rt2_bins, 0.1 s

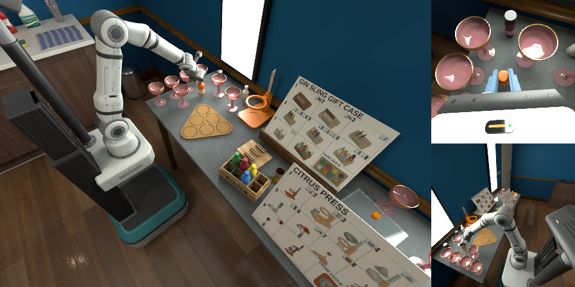R 618 66 130, 54 23 -81, 39 -92 -1, 20. Base. Camera 9 -796 857, 40 47 -79, 77 -64 0

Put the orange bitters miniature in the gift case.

0 123 114 140 128 128 120 254 128 128 128
